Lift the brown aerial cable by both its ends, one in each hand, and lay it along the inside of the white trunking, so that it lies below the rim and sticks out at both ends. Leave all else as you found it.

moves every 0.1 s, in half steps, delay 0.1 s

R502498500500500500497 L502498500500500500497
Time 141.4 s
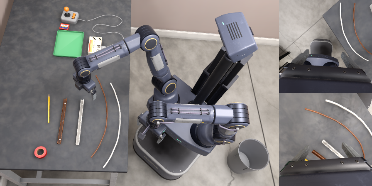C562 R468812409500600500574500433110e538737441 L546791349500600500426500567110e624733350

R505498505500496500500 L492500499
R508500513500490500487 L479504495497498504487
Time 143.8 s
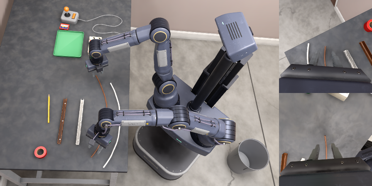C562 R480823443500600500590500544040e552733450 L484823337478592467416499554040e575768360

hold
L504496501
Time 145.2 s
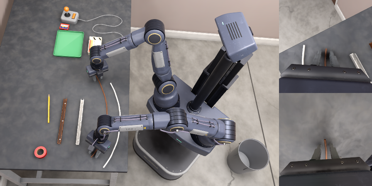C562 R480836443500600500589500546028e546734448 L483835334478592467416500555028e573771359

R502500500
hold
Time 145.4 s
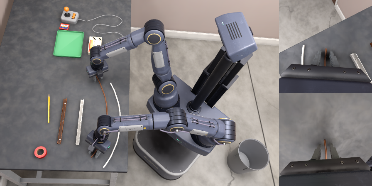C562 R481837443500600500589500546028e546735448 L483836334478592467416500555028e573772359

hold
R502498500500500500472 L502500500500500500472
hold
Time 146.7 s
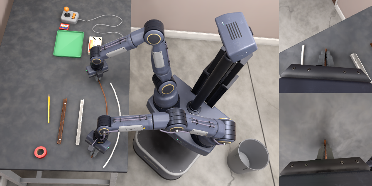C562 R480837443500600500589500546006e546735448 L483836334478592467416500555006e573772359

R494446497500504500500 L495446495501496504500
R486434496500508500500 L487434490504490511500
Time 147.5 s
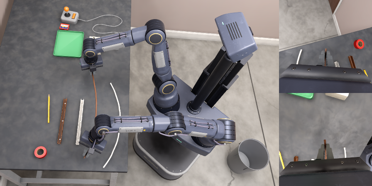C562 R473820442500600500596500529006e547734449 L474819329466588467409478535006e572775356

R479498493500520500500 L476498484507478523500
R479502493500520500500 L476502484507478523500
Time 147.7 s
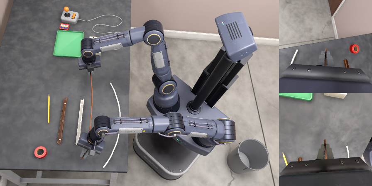C562 R470820441500600500598500522006e545735448 L471819327462586467409470527006e571776355

R479506493500522502500 L474508486507476523500
R479512493500520502500 L474514486507476523500
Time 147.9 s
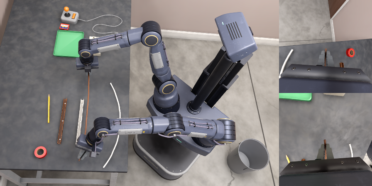C562 R468820440500600500599500514006e542736447 L468819325458584465409462519006e571777355

R479524493500520500500 L473522488507478523500
R479532493502518500500 L477530489505482519500
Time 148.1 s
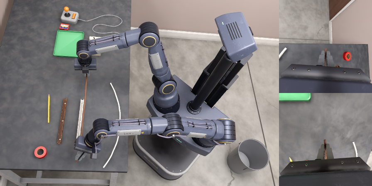C562 R465822439500600499600500507006e540736446 L465821324454581464412454510006e570779355

R486532496502512500500 L485532492502488512500
R494526499 L495526493501494506500
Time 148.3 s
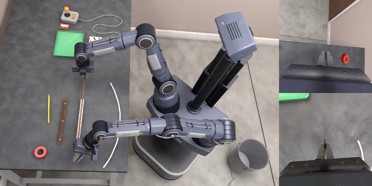C562 R463826438500600500600500501006e537738444 L463825323451579462414449504006e569781355

R502514502 L500516498
hold
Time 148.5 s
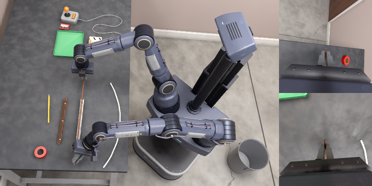C562 R462828438500600500600500500006e535738444 L462828323451578462415447502006e569781356

L504498499
hold
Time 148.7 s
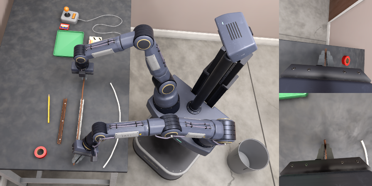C562 R462829438500600500600500500006e534738443 L462828323451578462415447502006e569782356

R504500503
R502506502 L504504499
R502512502 L504510499
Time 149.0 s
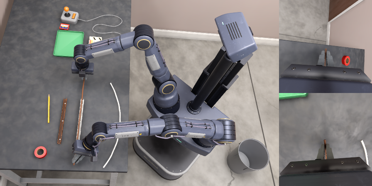C562 R462829438500600500600500500006e534738443 L462828323451578462415447502006e569782356

R504520503 L504518499
R504526503 L504520499
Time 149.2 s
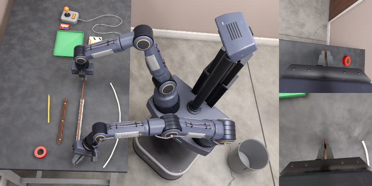C562 R462830438500600500600500500006e534739443 L462829323451578462415447502006e569782356

R499528504500496500500 L502520498498504500500
R495524503500492500500 L498518500496508499500
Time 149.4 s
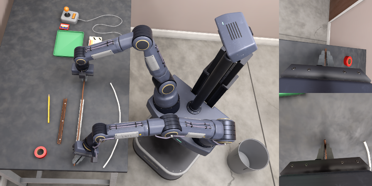C562 R462833438500600500600500500006e533739443 L462831323451578462415448502006e569782356

R488514502500482500500 L488510500492520499500
R478504501502472502500 L482502501490530499500
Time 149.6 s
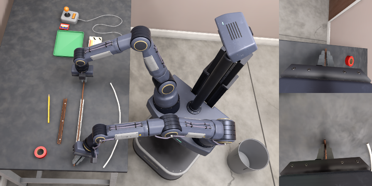C562 R462836438500600500600500502006e531740442 L461834323450578463415448505006e569782356

R474500498502466502500 L477498503488534498500
R474498496500466500500 L479498503490534501500
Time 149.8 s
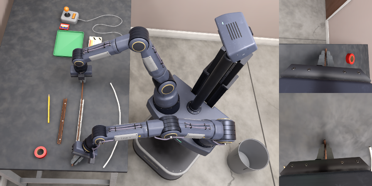C562 R459837438500600500599500512006e529741442 L459834323447577465416449516006e568784354

R480498497500474500500 L483496504492528501500
R488498496500482500500 L490496503494518501500
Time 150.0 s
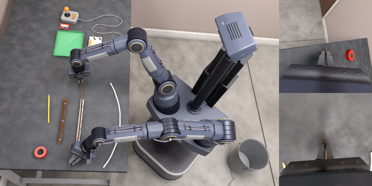C562 R456837437500600500597500524006e527743442 L457834324443576469418450528006e568785353

R496498499 L496498501496508499500
hold
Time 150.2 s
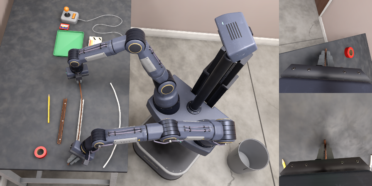C562 R455837437500600500595500531006e525743441 L455834324441576472420451535006e568786351

L504498501
L504498501500500502500
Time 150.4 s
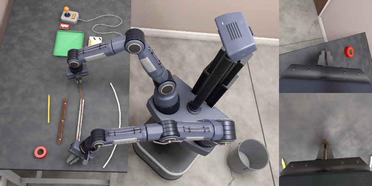C562 R454837437500600500595500532006e525744441 L455834324441576472421451536006e567787351

hold
hold
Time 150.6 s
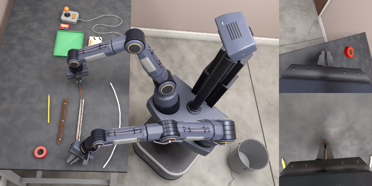C562 R454837437500600500595500532006e525744441 L455834324440575472421451536006e568787351

R502498500500500500510 L504498501500500500510
hold
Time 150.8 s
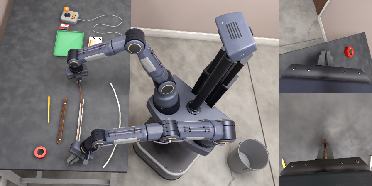C562 R454837437500600500595500532006e525744441 L455834324440575472421451536006e568786351

hold
R502498500
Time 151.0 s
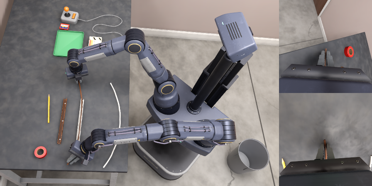C562 R454837437500600500595500532015e525744441 L455834324440575472421451537006e568786351

R502496500500498502503 L504496501500500500503
R502490500 L506490501
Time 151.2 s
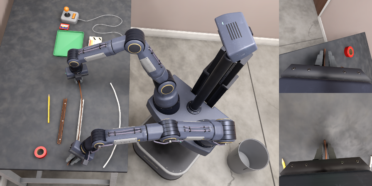C562 R454837437500600500595500532016e525744441 L455834324440575472421451536016e568786351

R502480498500500500508 L510482503500500500508
R502464498 L517466509
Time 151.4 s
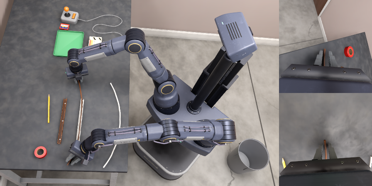C562 R454836437500600500595500532019e525743442 L455834324441575472421451536019e568786351

R504448501500500500509 L525452512500500500509
R504436501 L534440513
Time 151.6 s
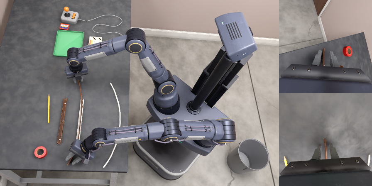C562 R454833437500600500595500532027e526743442 L456831325441575472421451537027e569782352

R502428500500500500507 L540434516500500500507
R502430500 L544436519
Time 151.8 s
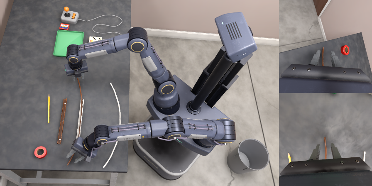C562 R454826437500600500595500532036e529741442 L459825326440575472421451536036e572775353

R502432500 L544440519
R504450499 L534456513
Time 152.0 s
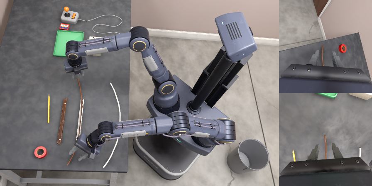C562 R454819437500600500595500532043e530741443 L463818328440575472421451537043e576767354

R502466498 L523470509
R502484500 L514488504
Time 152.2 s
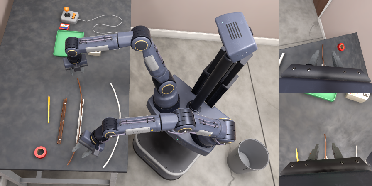C562 R454814437500600500595500532043e531740443 L467813330440575472421451537043e580762355

R502492500500500500503 L506494503500500500503
hold
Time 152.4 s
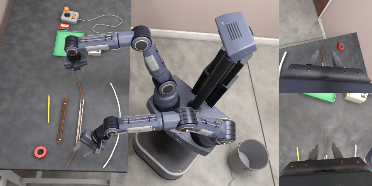C562 R454812437500600500595500532043e532740443 L468812330440575472421451536043e581761355

hold
L504498501
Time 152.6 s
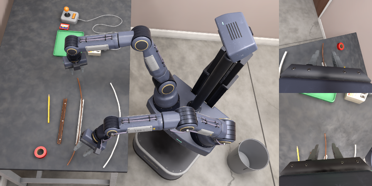C562 R454812437500600500595500532045e532740443 L468812330440575472421451537043e581761356

hold
hold
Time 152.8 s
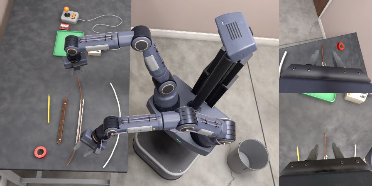C562 R454812437500600500595500532046e532740443 L468812330440575472421451537046e581761356

hold
hold
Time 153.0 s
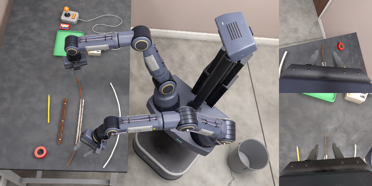C562 R454812437500600500595500532046e532740443 L468812330440575472421451537046e581760356

hold
hold
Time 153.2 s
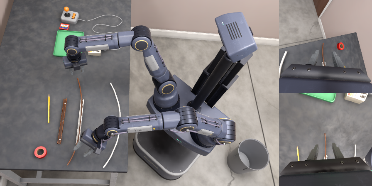C562 R454812437500600500595500532046e532740443 L468812330440575472421451537046e581760356

hold
hold
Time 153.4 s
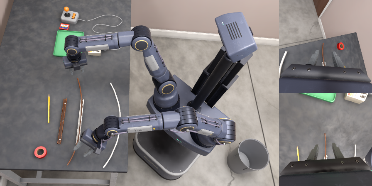C562 R454812437500600500595500532046e532740443 L468812330440575472421451537046e581760356

done
